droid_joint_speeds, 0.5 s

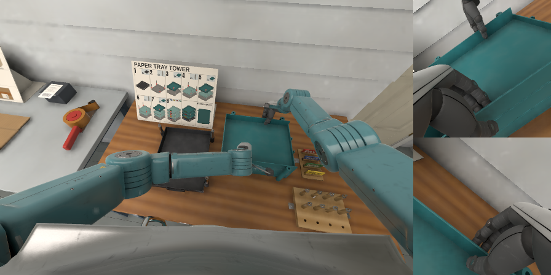R joints 56 10 -26 22 32 -46 6, 623 -267 102, -16 14 -98, 98 -10 -18, 11, tips 16 34 124, 24 59 125, 6 60 125. L joints 46 -6 -89 71 9 -65 87, 401 -145 105, -4 -17 -98, -99 13 2, 13, tips 15 -31 124, 23 -61 125, 7 -57 125. Torso joints 433. Base. Camera 103 2 717, 56 2 -83, 3 -100 0

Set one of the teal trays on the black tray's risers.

[0.02, -0.02, 0.01, -0.07, 0.01, 0.04, -0.03, 1.00, -0.001, 0.011, 0.000, 0.000, -0.013, 0.000, 0.000, -0.013, 0.000, -0.01, 0.00, 0.00, -0.02, -0.01, 0.01, 0.00, 0.98, 0.000, -0.011, 0.000, 0.000, 0.015, 0.000, -0.002, -0.002, 0.001, 0.000, 0.000, 0.000, 0.000]
